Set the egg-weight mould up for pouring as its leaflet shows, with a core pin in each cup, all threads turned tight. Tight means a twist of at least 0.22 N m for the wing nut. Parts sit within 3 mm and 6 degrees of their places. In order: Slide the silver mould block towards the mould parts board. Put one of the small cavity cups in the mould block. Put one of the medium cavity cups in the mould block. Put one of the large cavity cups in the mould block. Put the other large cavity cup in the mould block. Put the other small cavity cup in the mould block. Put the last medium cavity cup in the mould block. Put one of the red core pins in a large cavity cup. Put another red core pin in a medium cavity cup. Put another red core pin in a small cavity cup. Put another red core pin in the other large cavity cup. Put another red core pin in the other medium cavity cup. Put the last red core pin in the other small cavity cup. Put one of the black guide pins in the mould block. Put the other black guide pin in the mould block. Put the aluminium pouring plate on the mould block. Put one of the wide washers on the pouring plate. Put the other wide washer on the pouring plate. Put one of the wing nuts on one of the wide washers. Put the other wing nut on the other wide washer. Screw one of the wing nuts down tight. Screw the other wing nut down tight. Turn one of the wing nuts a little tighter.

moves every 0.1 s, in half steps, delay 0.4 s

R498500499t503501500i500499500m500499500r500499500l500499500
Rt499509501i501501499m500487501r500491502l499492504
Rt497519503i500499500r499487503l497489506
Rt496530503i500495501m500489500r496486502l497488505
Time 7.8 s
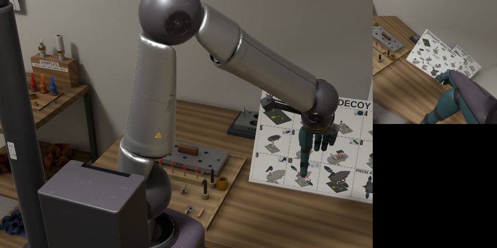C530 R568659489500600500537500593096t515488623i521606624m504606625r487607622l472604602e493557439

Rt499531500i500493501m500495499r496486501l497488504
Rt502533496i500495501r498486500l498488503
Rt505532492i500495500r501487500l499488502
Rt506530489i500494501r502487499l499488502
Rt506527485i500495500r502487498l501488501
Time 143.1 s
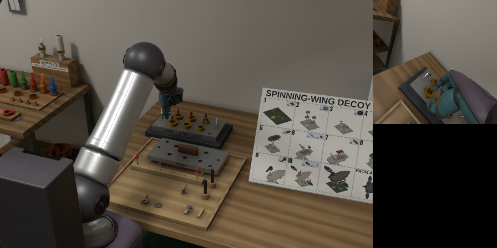C530 R480708636501600505511495599016t515525624i515569626m507544570r490540562l478540555e473615530

R432510353499476502500r500500502l500501501
R437512359499478502500m499499501l500501501
R448518384500480500500
R461524413500484500500
R475520448
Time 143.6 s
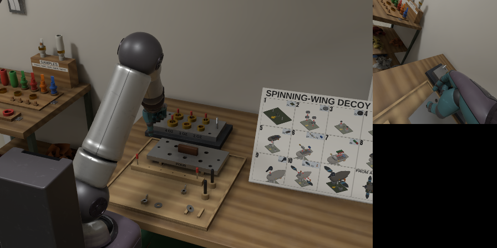C530 R467709607500600505496495600017t515525624i515569626m507544573r490540565l479538559e473603511

R488512474499494502500
hold
hold
hold
hold
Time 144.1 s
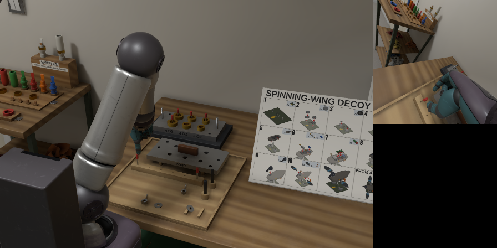C530 R458713588500600506484494599016t515525624i515568626m506543574r490540566l478539560e475598499

R500512497502500501500t500505500i500494500
R499526494
R499536494t500505500i500494500
R499536494t500504500i500494500
R500524497t500504500i501494500
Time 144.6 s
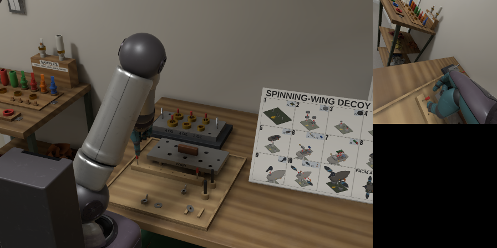C530 R458713588499600505484495599016t515525624i515568626m506543574r490540566l478539560e476599499

Rt500504500i501493500
Rt500504500i501494500
Rt500504500i501494499
Rt500502500i500496499
Rt500504499i500494498r500500499
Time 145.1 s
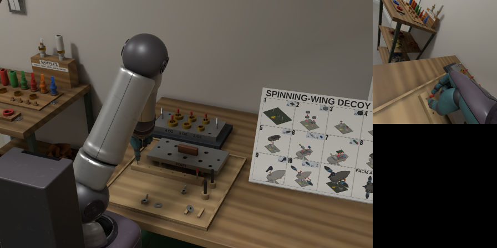C530 R458719587499600506484494598003t515532624i516558626m506543574r490540566l478539560e477601503

Rt501510496i502490496m501500497r500500497l501500498
R501496498t501513495i502486495
R501476498i502487495m500500497r500500497l501500497
R508452506t501513496m500500497r500500497
R529442537500508500500m500500497r500500497l501500497
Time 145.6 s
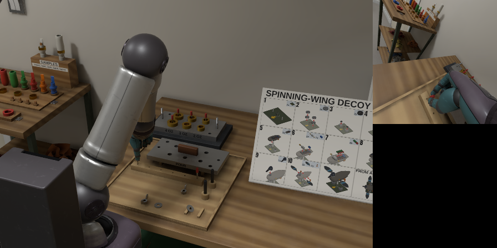C530 R458719587499600506484494598000t515535625i516554626m506543574r490540566l479539560e477601503

R556446573500516500500t502513496m500500497r500500497
R578458606500522500500
R591466625500526500500m500500497r500501497l500500498
R596472632500526500500e511538571
R597472633501528498500m500500497l500501498e511544577
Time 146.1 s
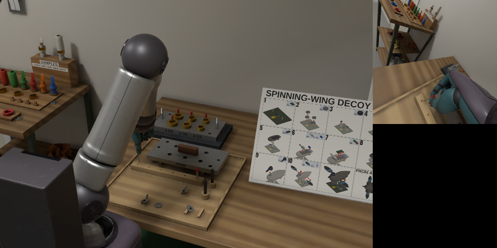C530 R460713590499600506485494599000t515535624i516553626m506543569r490540561l479539555e477600500

R599474631501528498500e510550581
R599474631501528498500m500501498r499501499l500501499
R597478630501528498500
R592484624501528498500
R575502601501524498500m500501499r500501499l500501499
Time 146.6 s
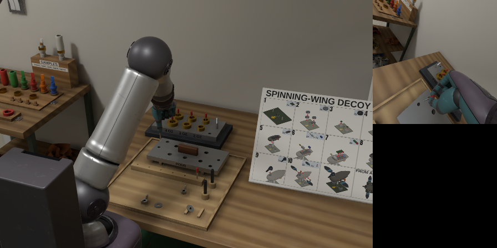C530 R478707615499600505502495600000t515535624i516553626m506543565r490541558l479540552e479605510

R554518573501520498500
R531522541501514498500
hold
hold
hold
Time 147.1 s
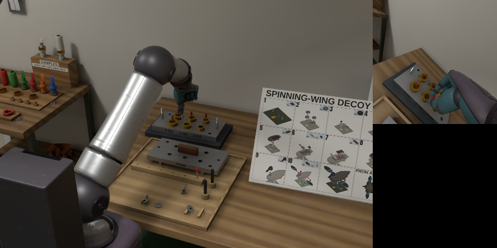C530 R495705639500600505520495598000t515535624i516553626m506545563r490542557l478541551e480617527

hold
hold
R500500500
R500502500502500501500
R502506501
R501510498
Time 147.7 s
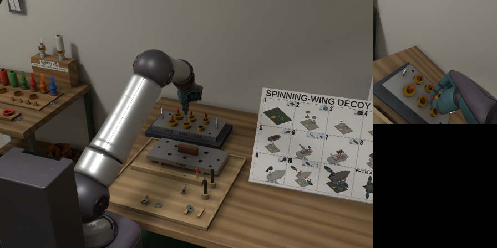C530 R498707642501600505525494597000t515535624i516553626m506545563r490542556l478541551e479621532

R501512498
R500514497
R500514497
R500514497
R500514497
R500516497
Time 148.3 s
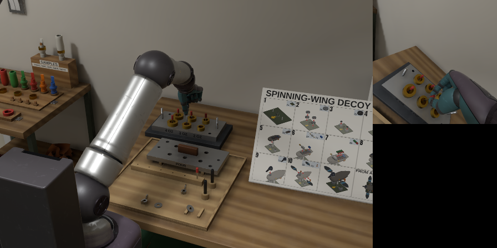C530 R498709643501600506525494597000t515535624i516553626m506545563r490542556l478541551e479622533

R500516497
R500514497
R500514497
R500514497t503513496r500501499
R498514499
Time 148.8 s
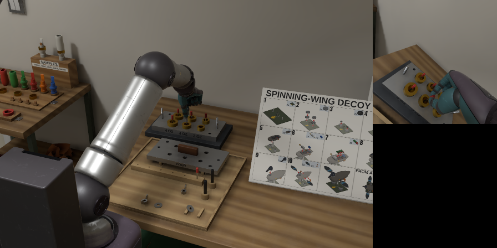C530 R498712643501600506525494597000t515535624i516553626m506545563r490542556l478541551e479623534

R498514499
R498510499
R500506497
hold
hold
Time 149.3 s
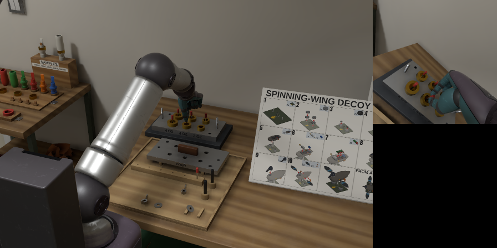C530 R498715643501600506525494597000t515535624i516553626m506545563r490543556l478541551e479624535

hold
Rt502509497i502492497
R501498498t500503499i500498499
R501496498t500499500i500501500
R500492497t500496500i499503500
R501472493t500495500i499506500m500500501r500500501
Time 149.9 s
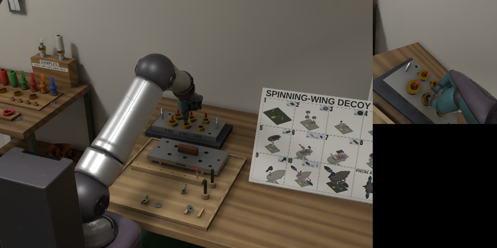C530 R498716643501600506525494597000t515535624i516553626m506545563r490543556l478541551e479625535

R502452478t500488500i499516499m500500502r500499502l501498503
R507452435t500492500i499512499m500499507r500498506l500498505
R512464388t500497500i500507500m500499504r500499504l500499504
R519484346m500499507r500499506l500500502
R520496326r500499505l500500502
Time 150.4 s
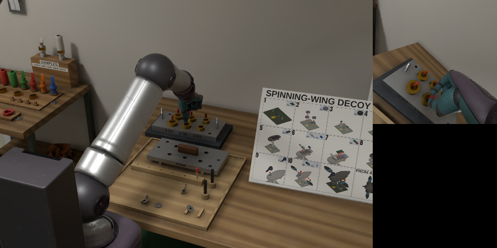C530 R498716643501600506525494597004t515532624i516556626m506545563r490543556l478541551e479625535

R519502321m500500505
R517504319r500500502
R517504319l501500502
R517504319
R519504321
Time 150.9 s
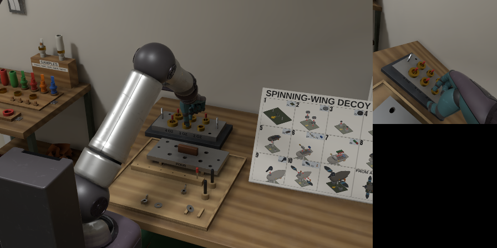C530 R501709623501600506525494597016t515525624i516568626m506543571r490540564l478540556e480611519

R518504328l500500501
R515512357
R511518390
R505518434
R503512466
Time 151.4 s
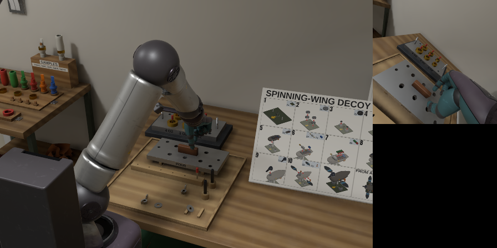C530 R504710588501600506525493597016t515525624i516568626m507544574r490540566l479539559e483602494

hold
hold
hold
R498512499t500504500i500495500
R497526497500500497500
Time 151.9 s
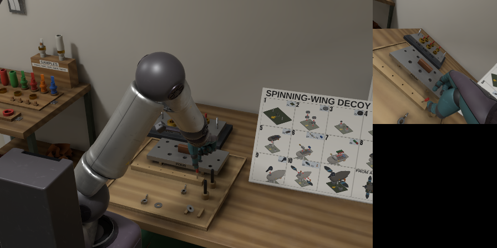C530 R506713567501600506525494597016t515525624i516568626m507544574r490540566l479539559e486601476

R497536497t500504500i500495500
R497534497t500504500i500494500
R498524499i500495500
Rt499503500i500494500
Rt500504500i501494500
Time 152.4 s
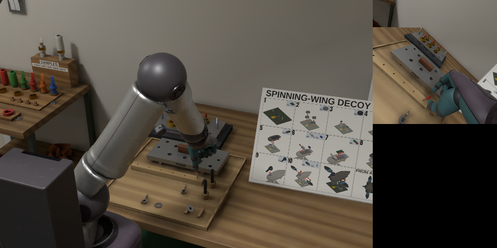C530 R507716567501600506525494597010t515529624i516564626m507544574r490540566l479539559e487602477

Ri501494500
Rt500504500i501494499
Rt500501500i500497499
Rt501506498i501494497m500500499r500500499
R500494497t501511496i502489496m500500497r500500497l500500497
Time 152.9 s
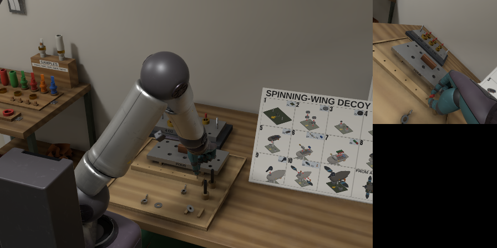C530 R506719567502600506524494597001t515534624i516556626m506544574r490540566l479539559e488603481

R498472499t501513495i502487495l501500497
R499442504t501512496m500500497r500500497
R500412534m500500497r500500497l501501498
R504398571m500500497l500500498
R508412616500502500500t501508498i501491497m500500497r500500497l500500498e482492553
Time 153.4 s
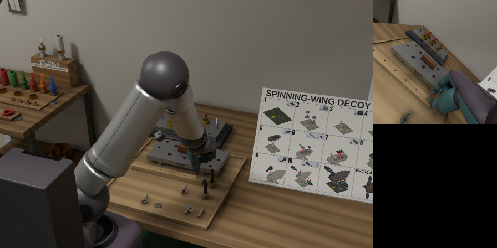C530 R506719567502600506524494597000t515536624i517554625m507544572r490540564l478539558e488602481

R509438648499504502500t501504499i501495498m500500497l500500498e493506596
R508470668499506502500m500500497r500501498l500501498e505524629
R509492677500506500500e508538644
R509504679501506498500t501507498i501493498r499501499e508552647
R509510679501506498500t501508498i501492498r499501499
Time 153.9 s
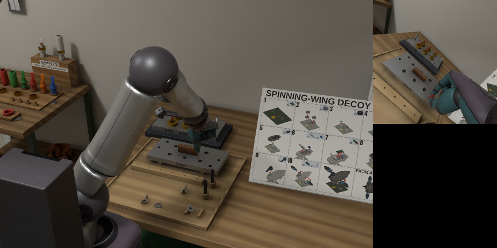C530 R507704578502600506525494597000t515535624i516553626m507544567r490540560l479540554e483599480

R509514677501506498500t501509497i502490497m500501499l500501499
R510516670501506498500t501510497i502489496m500501498r500501498
R509522643t501512496i502488495l500501499
R506526609501504498500r500501499
R503522565i502488495r500501499l500500499
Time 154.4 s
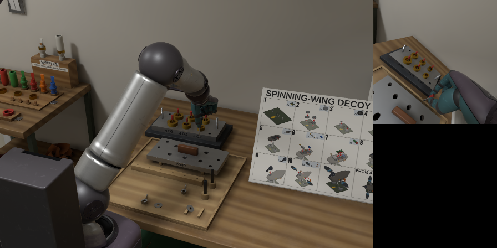C530 R510702613501600505529495596000t515535624i516554626m507544565r490542558l478541553e485607506

R503514531
Rt501508498i501492497
Rt501505499i501495499l501500500
Rm500500501r500500501l501499501
Ri501494498m500499502r500499502l501499502
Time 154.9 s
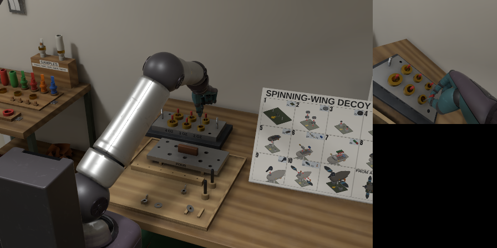C530 R511707637502600505531495595000t515535624i516553625m507545563r490543556l478542551e485621527

hold
R500500497503500500500
R503500497506500499500
R503504497
R503508497
